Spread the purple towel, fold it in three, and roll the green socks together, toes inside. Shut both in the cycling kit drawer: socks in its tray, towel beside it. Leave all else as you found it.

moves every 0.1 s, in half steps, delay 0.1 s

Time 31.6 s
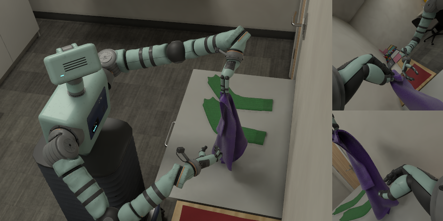C547 R508822492516534593599499483026t512520605i518559605m503558605e414831427 L524774520488594467531535589000t512467605i518460605m503459605e481772582

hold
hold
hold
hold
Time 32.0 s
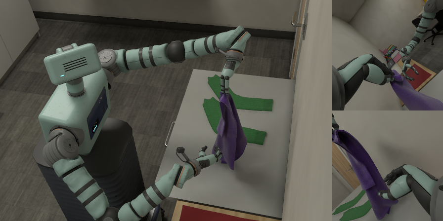C547 R508822492516534593599499483026t512520605i518559605m503558605e414831427 L524774520488594467531535589000t512467605i518460605m503459605e481772582

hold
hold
R515500511502492501500
R532504524504484499500
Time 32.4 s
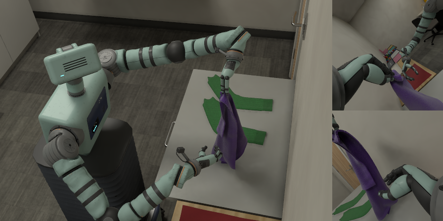C547 R508822492516534593599499483026t512520605i518559605m503558605e414831427 L524774520488594467531535589000t512467605i518460605m503459605e481772582

R542506531504482499500
R545506534504482499500
R534502537504486499500
R521500539503490499500
